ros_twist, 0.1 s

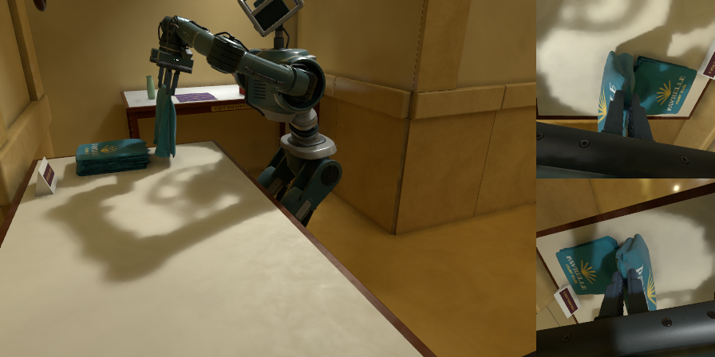R 447 -122 257, 26 -1 -97, -97 -1 -26, 7. L 443 36 256, 26 0 -97, 97 0 26, 7. Base. Camera 625 1386 465, -34 -86 -37, -93 37 -1

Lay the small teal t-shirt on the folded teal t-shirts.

right_twist: {linear: {x: 0.018, y: -0.002, z: 0.001}, angular: {x: 0.00, y: 0.00, z: 0.00}}
right_gripper: {position: 0.005}
left_twist: {linear: {x: 0.021, y: 0.003, z: 0.001}, angular: {x: 0.00, y: 0.00, z: 0.00}}
left_gripper: {position: 0.005}
cmd_vel: {linear: {x: 0.000, y: 0.000}, angular: {z: 0.00}}
